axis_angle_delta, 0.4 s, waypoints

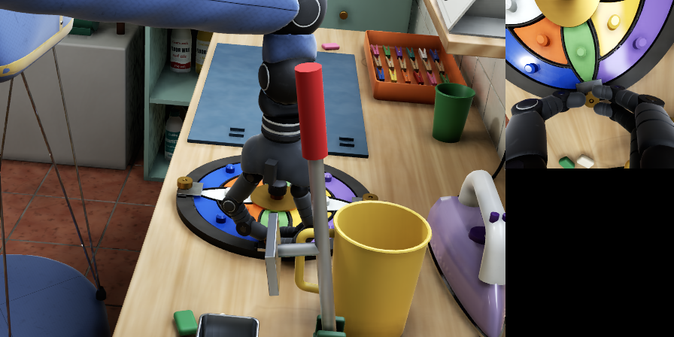R 745 -544 863, -1 1 -100, 99 -15 -1, 10, tips 0 -18 158, 15 12 159, -15 17 160. Base. Camera 869 -1579 1522, -14 88 -46, 98 19 7

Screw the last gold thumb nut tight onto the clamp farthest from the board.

position: 0.1 -0.2 0.0; rotation: -0.02 -0.01 -1.00 25.5; gripper: 0.0; thumb: 0.0 1.1 -0.6; index: 0.0 -0.4 -0.3; middle: 0.0 -1.4 -0.8
base: 0.0 0.0 0.0
